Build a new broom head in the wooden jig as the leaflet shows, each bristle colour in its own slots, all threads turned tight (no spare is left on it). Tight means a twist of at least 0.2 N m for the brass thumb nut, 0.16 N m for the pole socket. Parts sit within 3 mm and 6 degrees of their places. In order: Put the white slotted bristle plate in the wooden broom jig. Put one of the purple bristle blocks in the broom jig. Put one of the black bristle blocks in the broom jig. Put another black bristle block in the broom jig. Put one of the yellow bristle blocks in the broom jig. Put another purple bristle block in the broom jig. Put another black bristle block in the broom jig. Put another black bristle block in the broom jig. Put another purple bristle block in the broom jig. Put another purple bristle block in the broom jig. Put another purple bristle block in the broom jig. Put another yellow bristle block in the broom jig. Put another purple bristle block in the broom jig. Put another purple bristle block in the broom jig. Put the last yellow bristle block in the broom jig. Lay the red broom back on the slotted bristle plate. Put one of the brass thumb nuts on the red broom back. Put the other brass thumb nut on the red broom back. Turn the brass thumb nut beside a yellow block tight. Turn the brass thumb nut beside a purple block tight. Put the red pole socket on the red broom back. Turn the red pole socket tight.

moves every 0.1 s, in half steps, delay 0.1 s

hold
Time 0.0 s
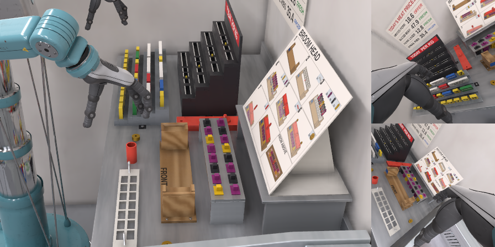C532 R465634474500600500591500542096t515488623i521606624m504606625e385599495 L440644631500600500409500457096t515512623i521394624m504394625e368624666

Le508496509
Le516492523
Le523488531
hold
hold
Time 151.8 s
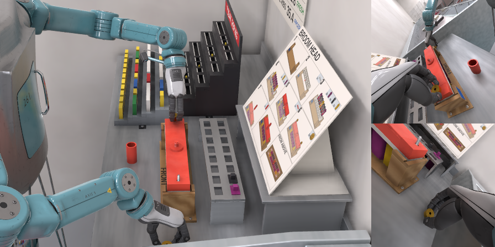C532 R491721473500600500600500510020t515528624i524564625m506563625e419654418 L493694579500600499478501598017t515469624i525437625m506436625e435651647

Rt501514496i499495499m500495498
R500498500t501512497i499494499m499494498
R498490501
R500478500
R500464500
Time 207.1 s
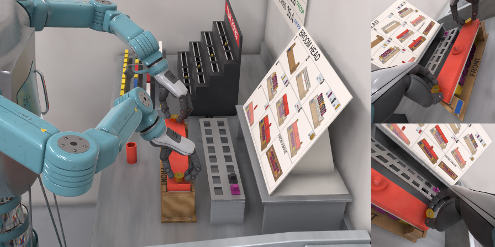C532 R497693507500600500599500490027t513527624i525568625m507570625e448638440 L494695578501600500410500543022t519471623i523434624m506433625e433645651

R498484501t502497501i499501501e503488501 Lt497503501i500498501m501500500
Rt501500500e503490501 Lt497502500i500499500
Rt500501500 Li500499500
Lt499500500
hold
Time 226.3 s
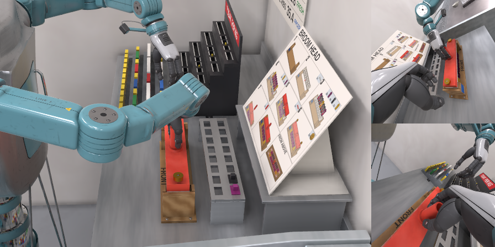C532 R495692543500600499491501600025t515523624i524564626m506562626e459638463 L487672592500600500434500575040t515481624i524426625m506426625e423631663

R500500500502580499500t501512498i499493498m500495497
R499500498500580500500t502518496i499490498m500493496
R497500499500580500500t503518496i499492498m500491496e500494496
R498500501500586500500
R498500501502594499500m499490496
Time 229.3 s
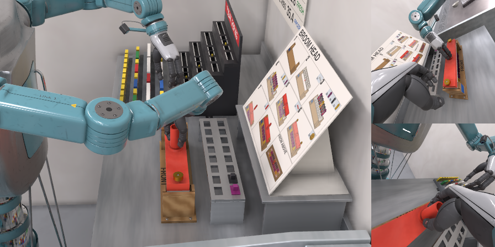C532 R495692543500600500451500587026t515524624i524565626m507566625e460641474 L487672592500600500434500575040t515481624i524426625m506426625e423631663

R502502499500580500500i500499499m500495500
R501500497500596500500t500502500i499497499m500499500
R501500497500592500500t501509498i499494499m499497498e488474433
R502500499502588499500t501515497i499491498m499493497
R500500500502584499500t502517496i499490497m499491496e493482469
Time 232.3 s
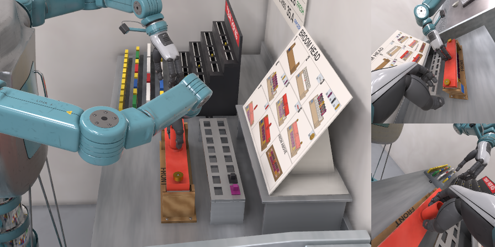C532 R495692543500600500458500591034t514522624i524571626m506571626e460641474 L488672592500600500434500575040t515481624i524426625m506426625e423631663

hold
hold
R499502498500500500500
R500502500
hold
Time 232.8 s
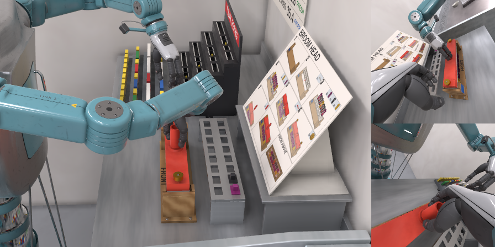C532 R495692543500600500448500585034t514522624i524571626m506571626e460641476 L487672592500600500434500575040t515481624i524426625m506426625e423631663

hold
hold
R500500500500502500500t501503501i500496500m500497500
R500500500499504498500t501505501i500494500m500494500
R502500499499506498500t501505500i500494500
R502500499500514500500t500506500i500494500m500494500
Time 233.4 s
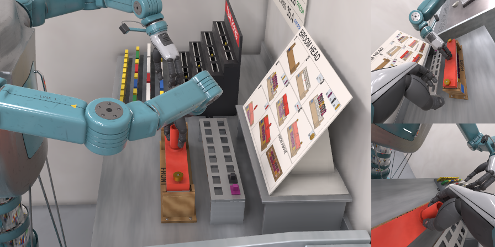C532 R495692543500600499450501587026t515525625i524566626m506566626e460641475 L487672592500600500434500575040t515481624i524426625m506426625e423631663

R500500500500548500500t500502500i500498500m500494500
R500500500500586500500m500494500
R499500498502598499500t501505499i499496499m500498499
R499500498502592499500t502512497i499492498m500496497
R499502498500588500500t502519495i498490497m500493496
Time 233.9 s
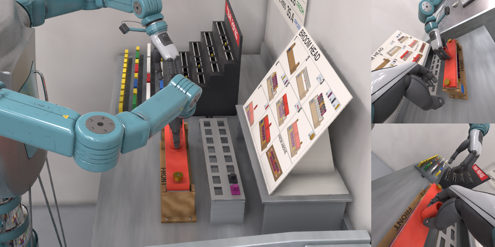C532 R495692543500600499515501599023t514526625i524565626m506564626e457640458 L487672592500600500434500575040t515481624i524426625m506426625e423631663

R498502501501586502500t503519494i498489497m500491496
R498500501500586500500
R498500501500590500500
R498500501502598499500
R499500503502604499500
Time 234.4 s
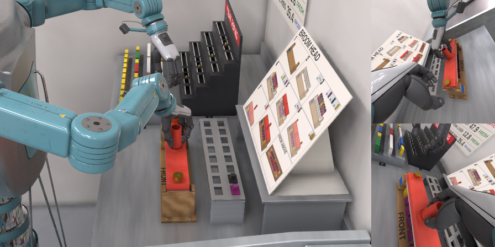C532 R495692542499600499576501564021t513528624i524564626m507564625e457638456 L488672592500600500434500575040t515481624i524426625m506426625e423631663

R499500503499608498500
R499500503499610498500
R499500503499610498500t504517496i499491497m499493497e509518600
R499498503498582501500t502508499i499496499m500497499
R500498504498540501500t501500500i500501500m500501500
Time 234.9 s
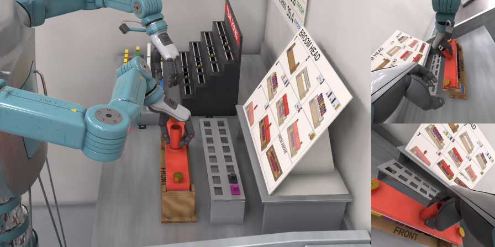C532 R495692542500600500595500470022t513527624i524564626m506563625e459644477 L487672592500600500434500575040t515481624i524426625m506426625e423631663

R501500502498480501500t501499500i500502500
R501500502498426501500t501499500i500502500m500502500
R500500500498396501500t501498500i500502500m500502500e493480411
R500500500500388500500t500497500i500504500m500504500
R500500500501390502500t501495500i500506500m500507500
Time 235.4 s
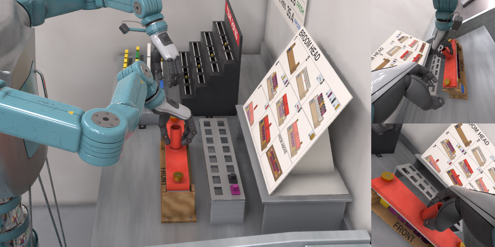C532 R495692543500600499595500530028t513523625i524567626m506567626e458642463 L487672592500600500434500575040t515481624i524426625m506426625e423631663

R499500498501396502500t502496500m500505500e489472443
R502500499501404502500t502499500i500502500
R502500499501410502500t501501500
R502500499501416502500
R503498501502416499500m500499500
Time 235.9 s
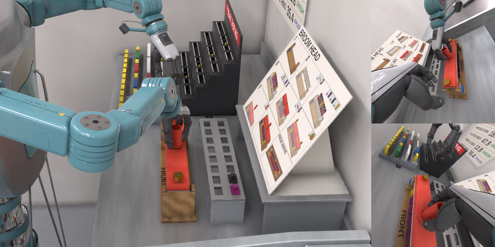C532 R495692542499600499539501592035t515521625i524571626m506572626e457637456 L487672592500600500434500575040t515481624i524426625m506426625e423631663

R501500502502414499500t500501500
R501500502500410500500
R500500500500400500500
R498500501501402502500t500504500i500495500m500496500
R497500502500440500500t500506500i500493500m500494500
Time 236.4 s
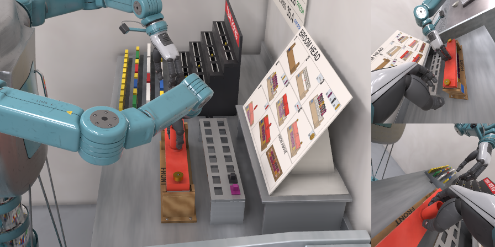C532 R495692543500600500465500594034t515522625i524571626m506571626e459641467 L487672592500600500434500575040t515481624i524426625m506426625e423631663

R498500501t500506500i500493500
R499500498499500498500t500501500i500493500m500494500
R500500500500516500500i500497499m500494499
R502500499500554500500t501503499i499496499m500499499
R502500496499588498500t501512497i499495498m500498498e487494412
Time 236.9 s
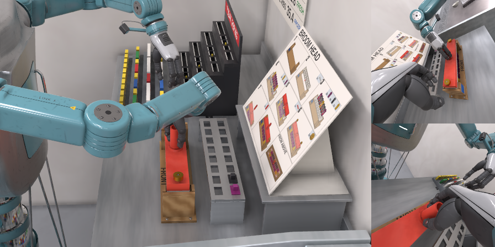C532 R495692543500600499465500594024t514524625i525564626m506563626e459642470 L488672593500600500434500575040t515481624i524426625m506426625e423631663

R501500497500598500500t502519496i498492498m500496498
R500500500500594500500t503520495i498490497m500492497
R498500501502588499500i498489497
R498500501502582499500e493490476
R498500501503582501500m499492497
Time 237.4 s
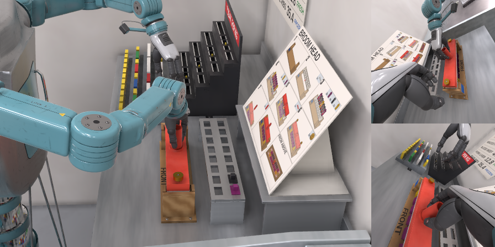C532 R495693542500600499539501592022t514527624i524564626m507564625e457638456 L488672592500600500434500575040t515481624i524426625m506426625e423631663

R498500501500590500500
R498500501500598500500
R499500503500604500500
R499500503500608500500e515516572
R499500503499610498500
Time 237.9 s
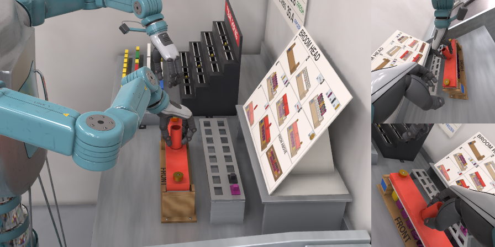C532 R495693542499600500595501531022t513527624i524564626m506564625e458640461 L487672592500600500434500575040t515481624i524426625m506426625e423631663

R499500503499610498500t504517495i498490497m500493497
R499498503499582498500t502508498i499496499m500497499
R498500501498540501500t501500500i500501500m500501500
R498500501498480501500t500499500i500501500e502490485
R498500501498426501500t501498500i500502500m500501500
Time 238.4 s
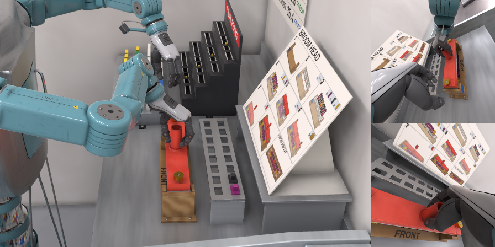C532 R495693543500600500595500467024t513526624i524565626m506565625e459644479 L488672592500600500434500575040t515481624i524426625m506426625e423631663

R500500500499396503500t501498500i500502500m500502500
R499500498501388502500t500496500i500504500m500504500e488480409
R498500501501390502500t501497500i500507499m500506500
R498500501501396502500t501498500i500505499e489472446
R500500500501404502500i500502500m500502500
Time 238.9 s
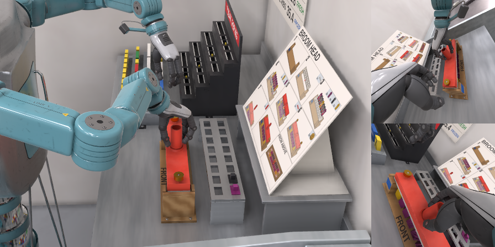C532 R495693543499600499582501557033t514522625i524571626m506570626e458639459 L487672592500600500434500575040t515481624i524426625m506426625e423631663

R502498499503414501500t501500500
R503500498501418502500i500499500
R504500500500418500500
R501500502500416500500
R499500503500412500500
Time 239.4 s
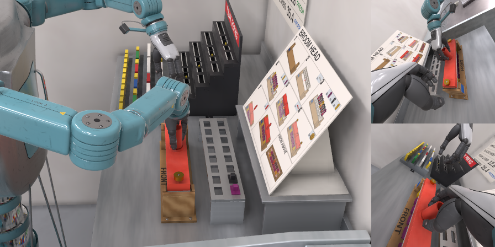C532 R495693542500600499518501598034t515522624i524571625m506571626e457637457 L487672592500600500434500575040t515481624i524426625m506426625e423631663

R498500501501400502500
R498500501501398502500
R498500501503432501500
R498498501
R499500498499496498500
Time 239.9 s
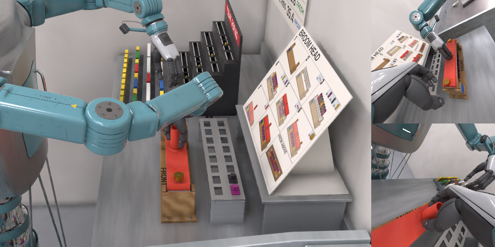C532 R495693543499600501449499586034t515522624i524571625m506571626e460641475 L488672593500600500434500575040t515481624i524426625m506426625e423631663

hold
hold
hold
R502500499
hold
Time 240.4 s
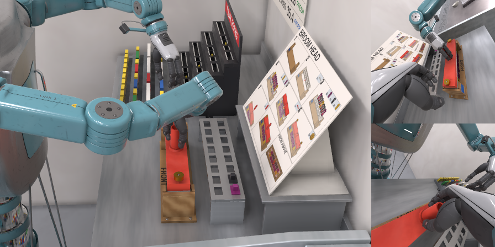C532 R495693543500600500448500586034t515522624i524571625m506571626e460641475 L487672592500600500434500575040t515481624i524426625m506426625e423631663

R503500501
hold
R500500500
hold
Rt500506500i500495500m501495500
R497500499500502500500
R497500499500506500500i500495500m500495500
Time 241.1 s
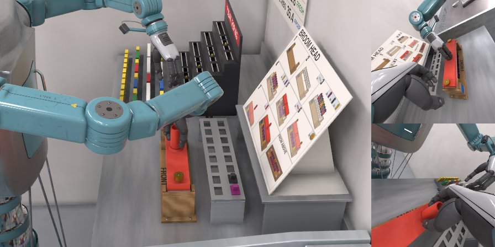C532 R495693543500600500448500586030t515524625i524569626m506569626e460641475 L487672592500600500434500575040t515481624i524426625m506426625e423631663

R500500500500506500500t501500500i500494500m500494500
R500500500500528500500i500495500m500494500
R500502500499568498500t501502500i499499500m500499500
R499502498500592500500t501510498i499498499m500498498e486488410
R499502498500592500500t502517496i499496498m499496497
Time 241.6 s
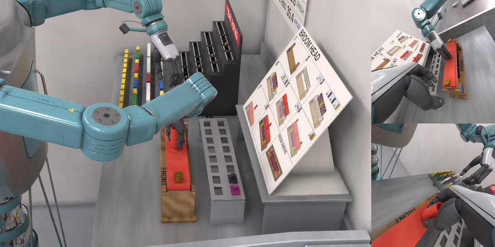C532 R495693543500600499471501596025t514524625i524564626m507564626e459641468 L488672593500600500434500575040t515481624i524426625m506426625e423631663

R502500499500586500500t502520494i499492497m499492496
R500500500502584499500t502517495m499491496e490484464
R499500498502582499500m500490497
R500500500501584502500
R500500500500590500500
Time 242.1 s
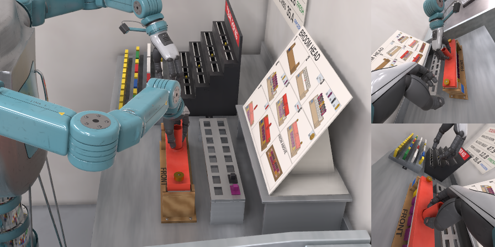C532 R495693542500600499554501584021t514528624i524564625m506566625e457636455 L487672592500600500434500575040t515481624i524426625m506426625e423631663

R501500502502598499500
R501500502502606499500
R500500500500610500500
R500500500500610500500e514516590
R500500500499606498500t502513497i499494499m499492497
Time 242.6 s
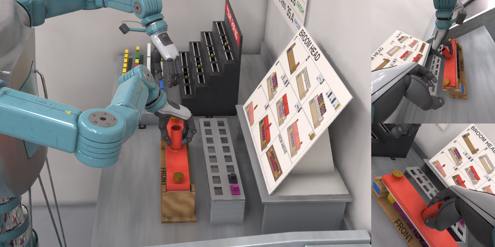C532 R495693543499600500598501517022t514528624i524564625m507566626e459641465 L487672592500600500434500575040t515481624i524426625m506426625e423631663

R500498500497574499500t501505499i499498500m500497499
R500498500498530501500t500499500i500501500m500501500
R500500500498468501500t500499500
R499500498500418500500t500499500i500502500m500502500e497484425
R499500498500392500500t500498500i500503500m500502500
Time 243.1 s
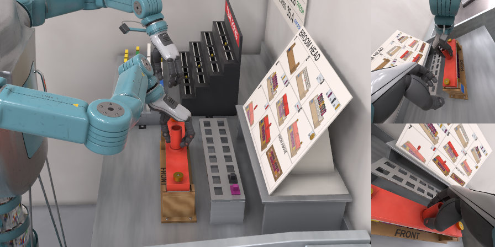C532 R495693543500600500599500484025t515526624i524565625m507567626e460642472 L487672592500600500434500575040t515481624i524426625m506426625e423631663

R499500498501386502500t499496500i500504500m500505500
R500502500499390503500m500504500e485480428
R500500500501398502500t500498500i500503500e491466450
R500498500501406502500
R502500499501412502500
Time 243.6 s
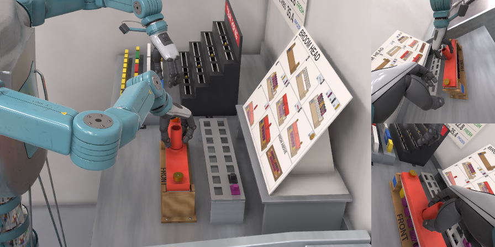C532 R495693543500600499575501566033t514522624i524569625m507572626e457637457 L487672592500600500434500575040t515481624i524426625m506426625e423631663

R502500499503418501500t501500500
R503498501502420499500
R503498501500416500500
R501500502500412500500i500501500
R498500501501402502500m500499499
